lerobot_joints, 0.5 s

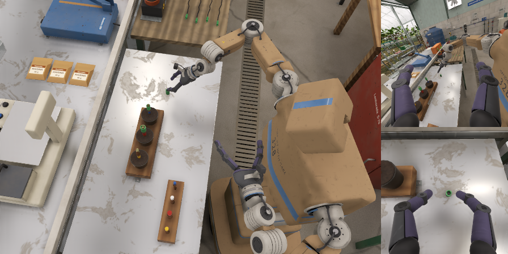R joints 81 81 -81 114 -60 -33 -137, 454 -511 115, 61 -21 -76, -33 -94 0, 48, tips 0 -33 146, 0 32 147. L joints 79 35 -33 134 -48 5 -172, 279 -12 462, 4 -100 -7, -97 -2 -25, 126, tips 0 75 146, 0 -74 147. Torso joints 459. Base. Camera 520 392 1387, -9 -46 -88, -99 12 4
{"right_j1.pos": 81.0, "right_j2.pos": 81.3, "right_j3.pos": -81.2, "right_j4.pos": 114.3, "right_j5.pos": -60.4, "right_j6.pos": -33.0, "right_j7.pos": -136.7, "right_grip.pos": 38, "right_thumb_x.pos": 0.0, "right_thumb_y.pos": -32.9, "right_thumb_z.pos": 146.1, "right_index_x.pos": 0.0, "right_index_y.pos": 31.7, "right_index_z.pos": 146.8, "left_j1.pos": 79.3, "left_j2.pos": 35.0, "left_j3.pos": -33.5, "left_j4.pos": 134.4, "left_j5.pos": -48.0, "left_j6.pos": 5.0, "left_j7.pos": -171.5, "left_grip.pos": 100, "left_thumb_x.pos": 0.0, "left_thumb_y.pos": 74.6, "left_thumb_z.pos": 146.0, "left_index_x.pos": 0.0, "left_index_y.pos": -74.1, "left_index_z.pos": 146.5, "t1.pos": 459.2, "forward.pos": 0.0, "left.pos": 0.0, "turn_left.pos": 0.0}

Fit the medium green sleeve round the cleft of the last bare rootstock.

{"right_j1.pos": 73.1, "right_j2.pos": 81.3, "right_j3.pos": -85.2, "right_j4.pos": 108.3, "right_j5.pos": -45.3, "right_j6.pos": -33.8, "right_j7.pos": -145.3, "right_grip.pos": 39, "right_thumb_x.pos": 0.0, "right_thumb_y.pos": -33.0, "right_thumb_z.pos": 146.1, "right_index_x.pos": 0.0, "right_index_y.pos": 32.8, "right_index_z.pos": 146.6, "left_j1.pos": 79.2, "left_j2.pos": 35.1, "left_j3.pos": -33.4, "left_j4.pos": 134.5, "left_j5.pos": -47.9, "left_j6.pos": 5.0, "left_j7.pos": -171.5, "left_grip.pos": 100, "left_thumb_x.pos": 0.0, "left_thumb_y.pos": 74.6, "left_thumb_z.pos": 146.0, "left_index_x.pos": 0.0, "left_index_y.pos": -74.1, "left_index_z.pos": 146.5, "t1.pos": 459.2, "forward.pos": 0.0, "left.pos": 0.0, "turn_left.pos": 0.0}
